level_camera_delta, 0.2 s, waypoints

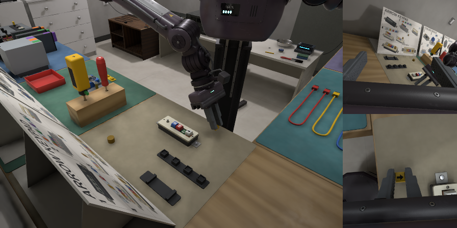R 142 459 561, 34 88 -34, -71 0 -70, 17. L 424 229 388, -98 7 -20, -21 -39 90, 110. Camera 501, 0 60 80, 100 0 0

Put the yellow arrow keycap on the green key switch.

R470474495500499500490 L500500500500500500500
